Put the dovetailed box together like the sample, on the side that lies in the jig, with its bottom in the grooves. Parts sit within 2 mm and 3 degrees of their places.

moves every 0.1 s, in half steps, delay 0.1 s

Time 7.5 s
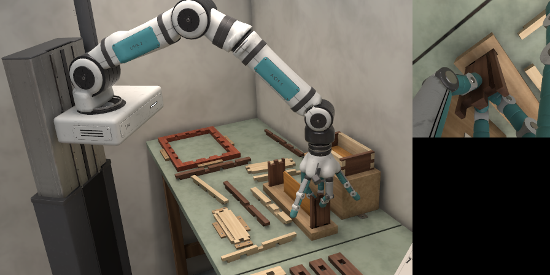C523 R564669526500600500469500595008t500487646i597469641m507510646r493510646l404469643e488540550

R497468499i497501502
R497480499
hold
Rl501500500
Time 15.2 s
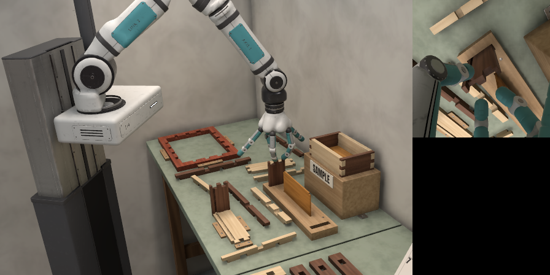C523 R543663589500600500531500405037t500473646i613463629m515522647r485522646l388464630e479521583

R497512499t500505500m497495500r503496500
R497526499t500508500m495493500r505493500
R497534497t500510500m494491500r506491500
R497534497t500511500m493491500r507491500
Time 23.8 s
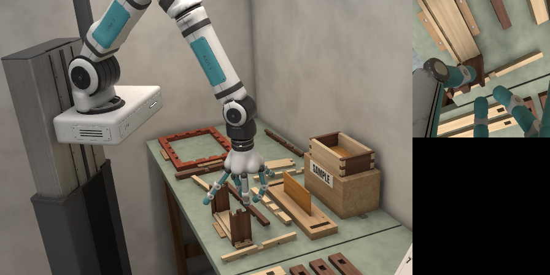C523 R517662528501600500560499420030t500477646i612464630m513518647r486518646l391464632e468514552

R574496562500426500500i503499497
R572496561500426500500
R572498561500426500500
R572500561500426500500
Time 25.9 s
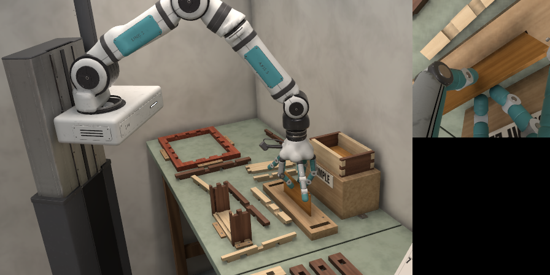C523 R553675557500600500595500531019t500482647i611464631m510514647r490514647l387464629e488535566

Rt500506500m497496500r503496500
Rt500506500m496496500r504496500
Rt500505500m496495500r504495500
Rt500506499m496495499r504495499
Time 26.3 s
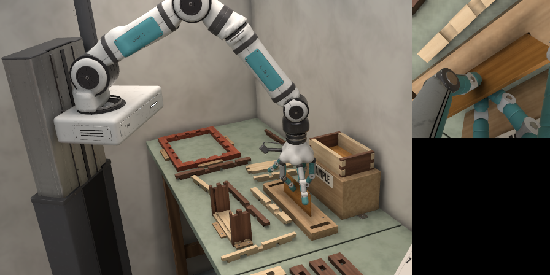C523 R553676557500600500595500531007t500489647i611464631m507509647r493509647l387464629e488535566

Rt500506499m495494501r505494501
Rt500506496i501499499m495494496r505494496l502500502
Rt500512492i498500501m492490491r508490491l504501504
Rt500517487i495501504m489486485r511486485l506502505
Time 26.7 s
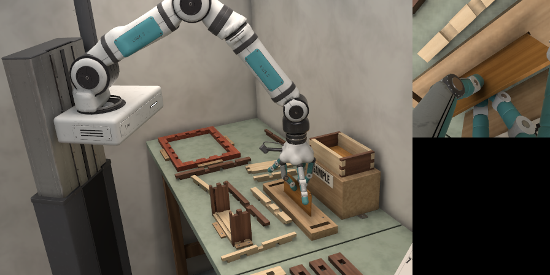C523 R554676557500600500595500531003t500491647i611464631m506507649r494507649l388464630e488535566

Rt500517489i494502505m489487488r511487488l506502505
Ri494502505m489486489r511486489l506502505
R497492499i494502505l506502505
R497484499i494502504l506502504
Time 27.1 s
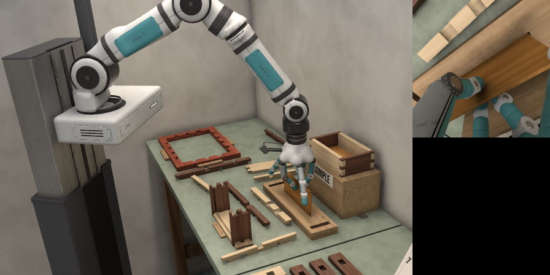C523 R553676557500600500595500531002t500493645i604466637m506508647r494508647l395466636e488535566

R497472499i495502504l506502504
R497460499l506502504
R497458499i497501502l507502504
R497462499i500501500l507502504
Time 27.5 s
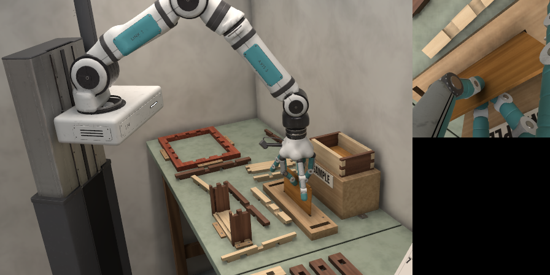C523 R554670557500600500595500531002t500493646i599468640m506508647r494508647l402468641e485530566

R497474499
R499486498t500516490i499500500l505502502
hold
Ri497501502l503501501
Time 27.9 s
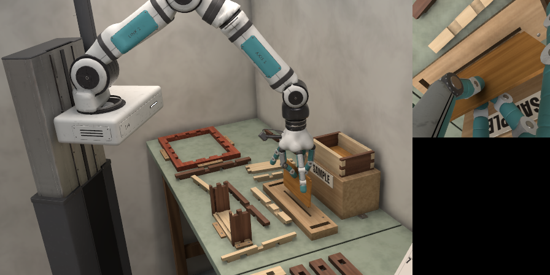C523 R554665557500600500595500531002t500493646i598469641m506508648r494508648l409470644e484528566

Ri496501502
hold
hold
Ri498501501
Ri497501501
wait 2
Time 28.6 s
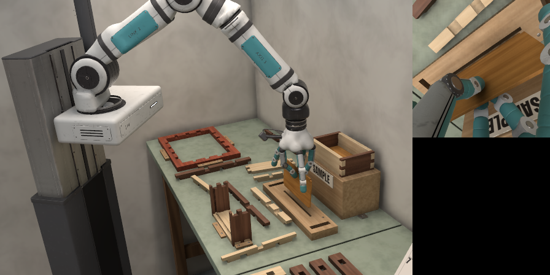C523 R554666557500600500595500531002t500493646i590471645m506508648r494508648l411471645e484528566

R472486490i499501501
R445474482
R424464474501500497500
R411458471501500497500
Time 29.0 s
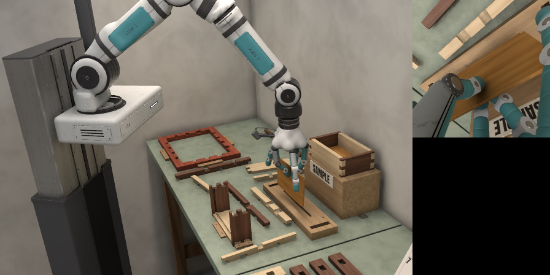C523 R544661554501600500595499531002t500493646i590471645m506508648r494508648l411471645e478520565

R403456467501500497500
R403456467501500497500
R403456467
R402456468499500498500
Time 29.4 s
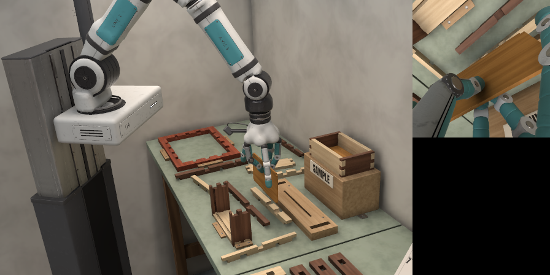C523 R523652547503600501595496531002t500493646i589471645m506508648r494508648l411471645e463507562

R402460468501500497500
R402468468
R406484468502500499500
R417502473t500516489m488485489r510486490
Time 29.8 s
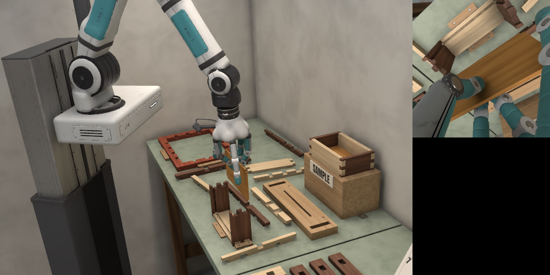C523 R503646541505600502595494531002t500493646i589471645m506508648r494508648l411471645e447498561

R447522483500500500500
R477532492
R495522498
hold
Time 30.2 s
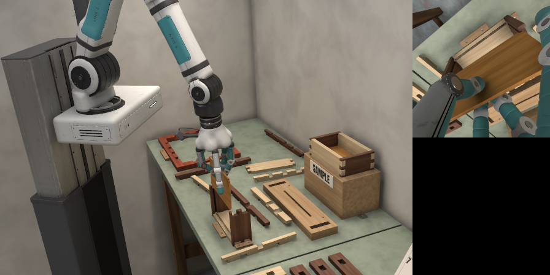C523 R496651539506600502595494531002t500493646i589471645m506508648r494508648l411471645e448499558

hold
hold
R497500499503498497500
R499500498504498494500
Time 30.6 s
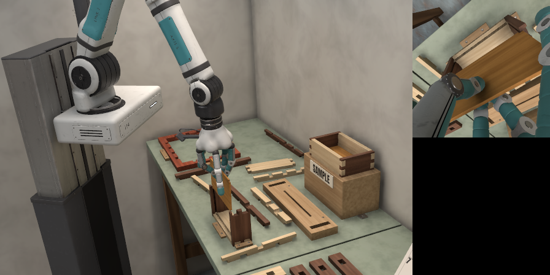C523 R496651539506600503595493532002t500493646i589471645m506508648r494508648l411471645e448499558

R497500499502498495500
hold
hold
hold
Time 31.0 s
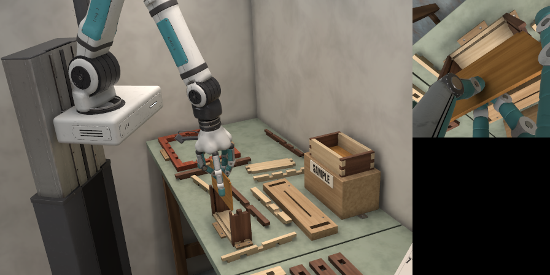C523 R496651539508600504594491532002t500493646i589471645m506508648r494508648l411471645e447499558

R497502499
R497504499
R497508499
R497510499
R497510499
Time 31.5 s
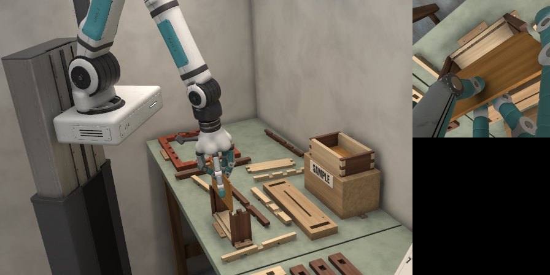C523 R496653539508600504594491532002t500493646i589471645m506508648r494508648l411471645e449500557

R499510498
R498510501
R498508501
R497506499
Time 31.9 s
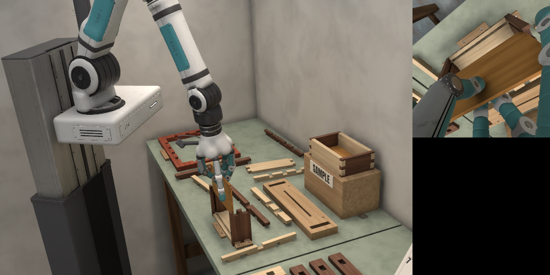C523 R496655539508600504594491532002t500493646i589471645m506508648r494508648l411471645e451501556

R497506499
hold
hold
hold
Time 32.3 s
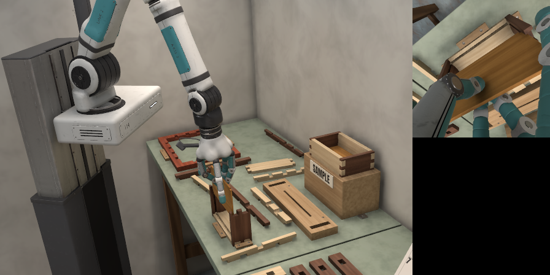C523 R496657539508600504594491532002t500493646i589471645m506508648r494508648l411471645e452502556

R497512499
R497528499
R497542499
R497548499
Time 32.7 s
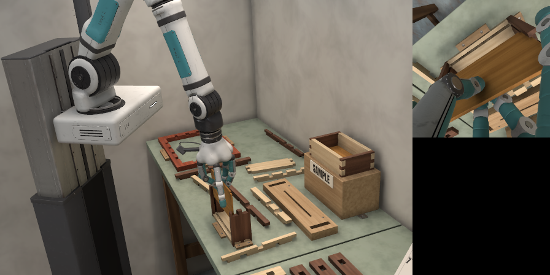C523 R496662539508600504594491532002t500493646i589471645m506508648r494508648l411471645e457505553

R497550499
R497548499
R497538499t499516489m488485487r511487490
R496526502
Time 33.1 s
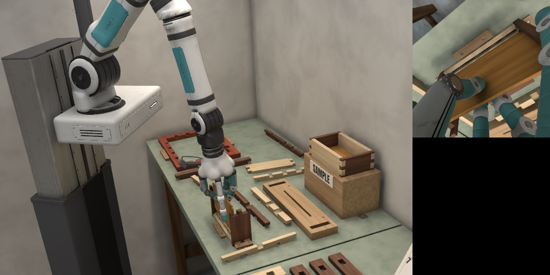C523 R496673538508600504594491532002t500493645i589471645m505508648r494508648l411471645e465513549

R496514502
R498508501
R499506498
R499506498
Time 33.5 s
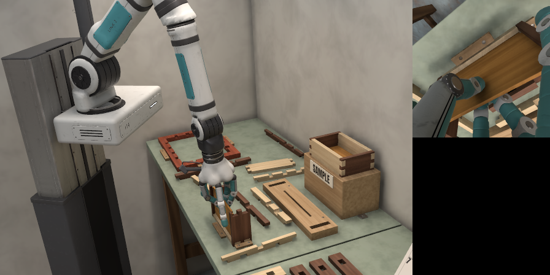C523 R496675539508600504594491532002t500493645i589471645m505508648r494508648l411471645e467515548

R497504499
R498502501
hold
R497500499
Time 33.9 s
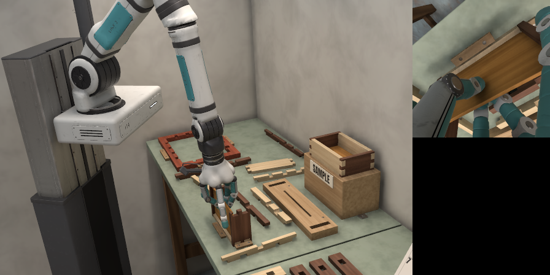C523 R496676539509600504594491532002t500493645i589471645m505508648r494508648l411471645e467515548

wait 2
Rt499512492m490488491r508490493
R498498501t500504498m497496498r503497498
Rt500499500m500501500r500501500
hold
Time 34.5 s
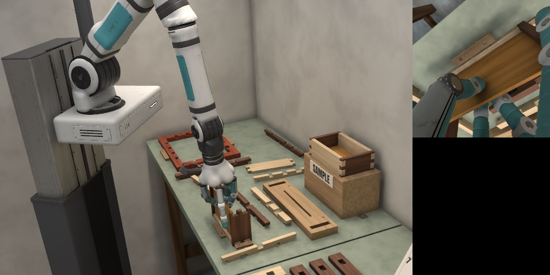C523 R496676539509600504594491532003t500493646i589471645m506509648r493509648l411471645e467515548

Rt500499499m500500499r500500499
Rm500500499r500500499
Rt500497499i502499499m502502499r499502499l498500499
Rt500493500i509497495m503505499r497505499l491497495
R497494499t500489501i513495492m505507499r495507499l487496493
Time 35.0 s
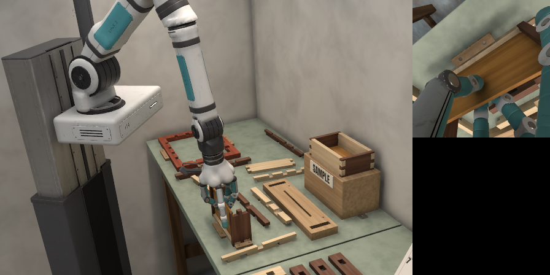C523 R496676539508600504594491532008t500490645i590471645m508511647r492511647l410471644e467515548

R497488499t500488502i516494489m506508500r494508500l483494489
R497466499t500488501i512496491m507509500r494509500l486495490
R499442503500502500500t500489500i510497492m507509500r494509500
R505422517501510502500t500489500i507498494m507509500r493509500l494498495
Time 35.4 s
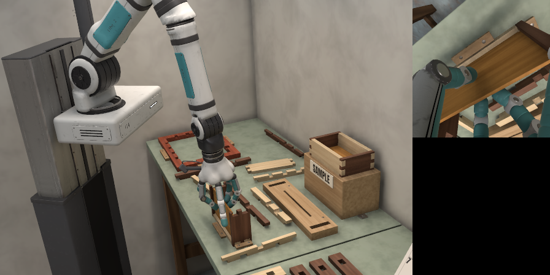C523 R496671538509600504594491532033t500475647i607465634m514520647r486520647l392465633e462510551

R516418537501520502500t500489500m507509500r493510500
R530440561502532504500t500488500m507510500r493510500
R540468583503544503500t500488500m507510500r493510500l499500499
R546492593503550503500t500493500l499500499
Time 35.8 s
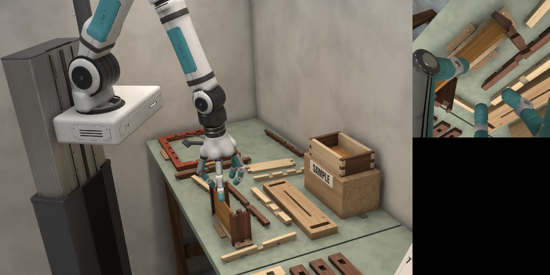C523 R501657549507600503599492514061t500461646i612464630m522531647r478531647l388463630e455502562

R547504595503552503500
R548514597504554505500
R546518598504554505500
R545520596503552503500
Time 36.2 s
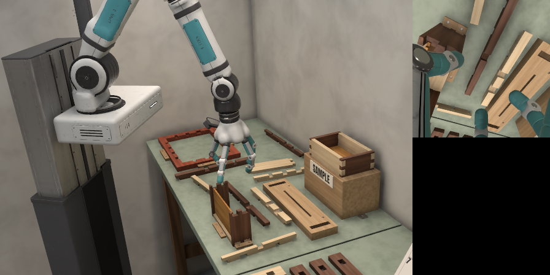C523 R512658570505600502597496476073t500456646i612464630m526536647r474536647l387463629e463506573

R545520596503552501500
R545520596503552501500
R545520596503554503500
R545520596503554503500
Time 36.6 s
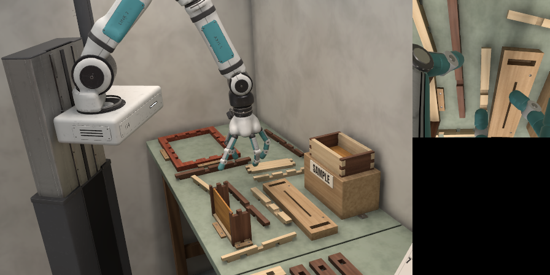C523 R522663591504600501581498441073t500456646i612464630m526536647r474536647l387463629e471513585

R547520595503552501500
R545522594503550501500
R544526592501550502500
R543534590501550502500
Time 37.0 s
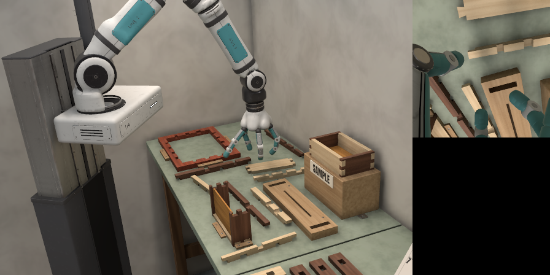C523 R532668612502600500552500415073t500456646i612464630m526536647r474536647l387463629e477522596

R541544587501548502500
R535558572501540502500
R525570554502530499500
R513564531502518499500
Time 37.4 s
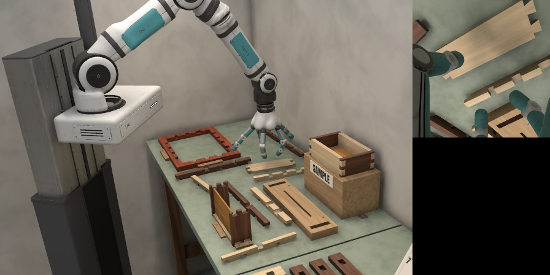C523 R541679629499600499522500402073t500456646i612464630m526536647r474536647l387463629e484538606

R505546511502508499500
R500524500
hold
hold
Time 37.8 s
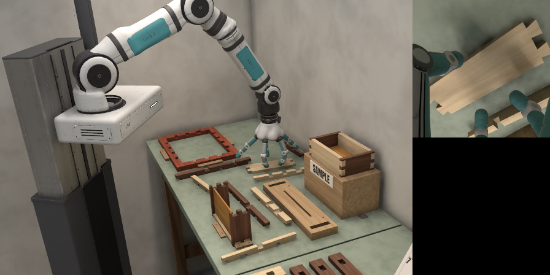C523 R543688632499600500516500401073t500456646i612464630m526536647r474536647l387463629e487543608

hold
R497510499
R497520499
R497522499
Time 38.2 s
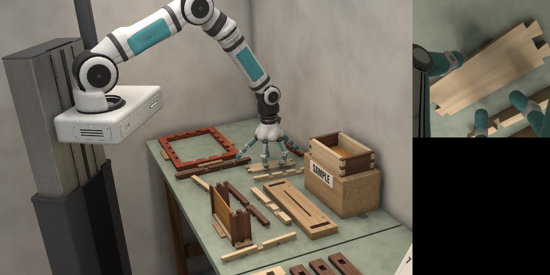C523 R542690632500600500516500401073t500456646i612464630m526536647r474536647l387463629e487545608

R497516499
R497508499
hold
hold
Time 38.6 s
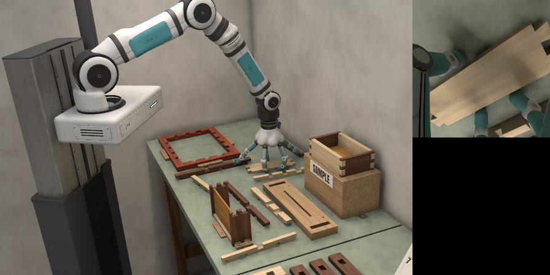C523 R542693632500600500516500401073t500456646i612464630m526536647r474536647l387463629e488547608

hold
Rt500508500i501500498m496494500r504494500l499500499
hold
Rt500506500i500500499
Rt500504500i499500500m497496500r503496500
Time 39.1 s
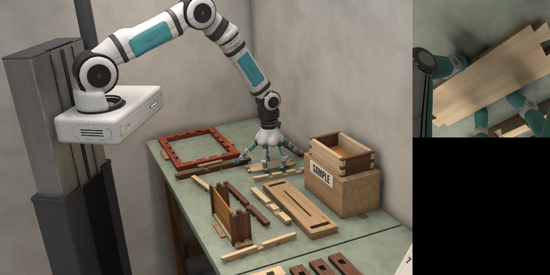C523 R542693632500600500516500401062t500461647i610465631m523532647r477532647l387463628e488547608

Rt500505500m496494499r504494499l501500500
Rt500507499m495493499r505492498
Rt500509498m495492498r505491497l501500501
Rt500511497i503499498m496491497r505491497
Rt500513495m497491497r504491497
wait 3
R497488499
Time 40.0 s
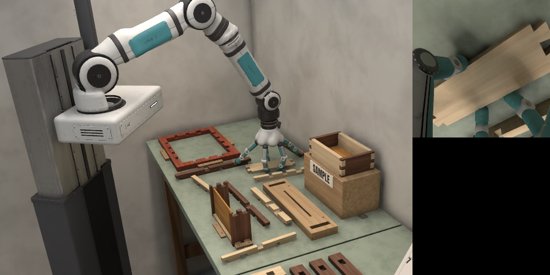C523 R542693632500600500516500401059t500462647i612464629m521531647r479531647l388464629e488547608

R497476499
R499460498
R497450499
R497452499
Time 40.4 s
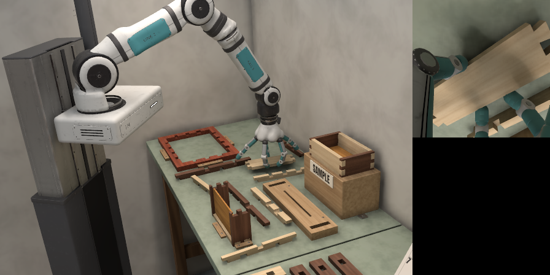C523 R542686632500600500516500401059t500462647i612464629m521531647r479531647l388464629e486542607

R497462499
R497478499
hold
hold
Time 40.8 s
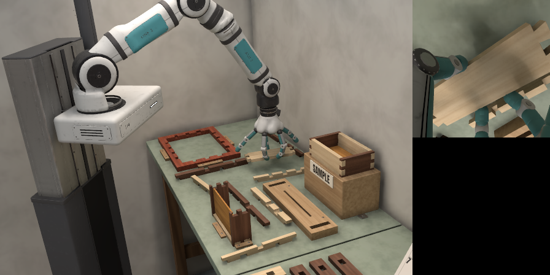C523 R542681632500600500516500401059t500462647i612464629m521531647r479531647l388464629e484538607

hold
R496476491493496499500
R495454483487490499500
R491436469472480501500
R485434454458470503500
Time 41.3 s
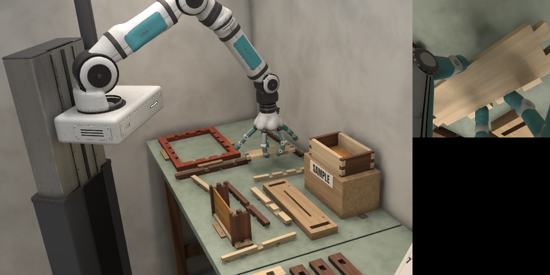C523 R542675629500600493522493403059t500462647i612464629m521531647r479531647l388464629e481533607

R485436445448464505500
R485440439442462507500
R484444437440462513500
R484448437440464517500
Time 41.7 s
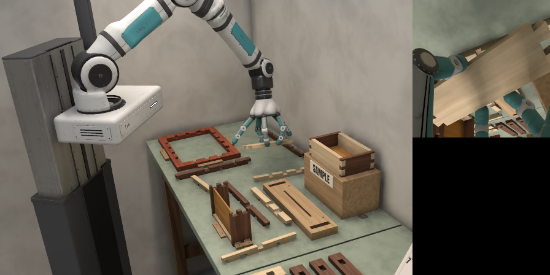C523 R539662616503590456547460421059t500462647i612464629m521531647r479531647l388464629e477530611

R486452441441468519500
R487456445445474519500
R487464455456480519500
R490474467469488513500
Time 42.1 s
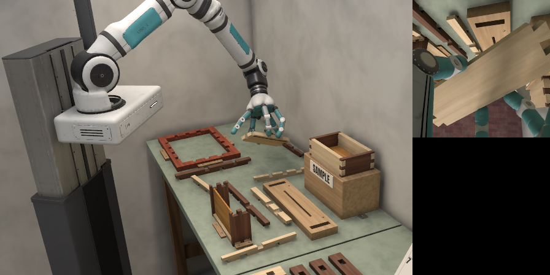C523 R537652603505566425568443454059t500462647i612464629m521531647r479531647l388464629e477533616

R492486482483494507500
R495494493493498503500
hold
hold
